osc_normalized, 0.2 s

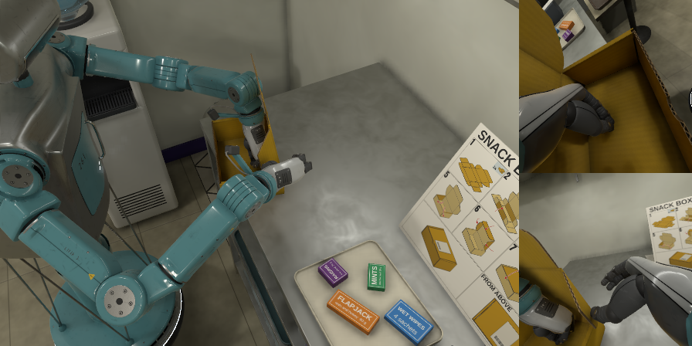R 625 -150 1000, -2 82 -58, 100 3 0, 46, tips 14 18 124, 21 79 126, 4 79 126. L 566 -3 864, -15 30 -94, -42 84 34, 0, tips 12 -42 125, 19 -47 122, 4 -47 123. Base. Camera 546 -907 1788, 2 68 -73, 99 -12 -8

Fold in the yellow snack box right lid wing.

[-0.060, 0.146, -0.003, 0.001, 0.008, -0.007, -0.02, 0.004, -0.008, -0.002, 0.000, 0.000, 0.000, 0.000, 0.000, 0.000, 0.000, 0.000, 0.000, 0.000, 0.000, 0.000, 1.00, 0.000, 0.000, 0.000, 0.000, 0.000, 0.000, 0.000, 0.000, 0.000, 0.000, 0.000, 0.000]
